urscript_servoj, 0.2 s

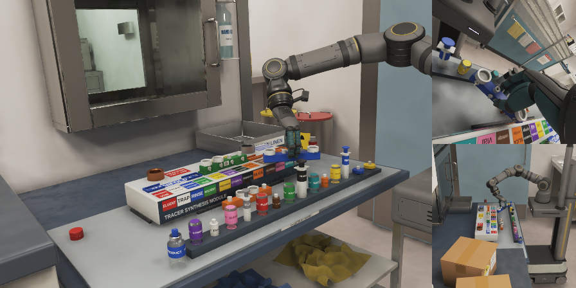R joints 25 65 69 78 -24 85 -105, 436 176 881, 0 0 -100, -82 57 0, 14, tips 13 27 104, 20 54 105, 5 54 105. Torso joints 500. Base. Camera -174 867 1145, 77 -58 -25, -61 -79 -7
servoj([0.4296, 1.1322, 1.2109, 1.3594, -0.4201, 1.4904, -1.8403])
rq_move(210)
set_thumb([0.013, 0.027, 0.104])
set_index([0.020, 0.054, 0.105])
set_middle([0.005, 0.054, 0.105])
set_torso([0.500])
set_base([0.000, 0.000, 0.0000])

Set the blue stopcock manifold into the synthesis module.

servoj([0.4617, 1.1068, 1.2029, 1.3887, -0.3767, 1.3772, -1.7096])
rq_move(255)
set_thumb([0.015, 0.049, 0.095])
set_index([0.018, 0.042, 0.101])
set_middle([0.004, 0.043, 0.100])
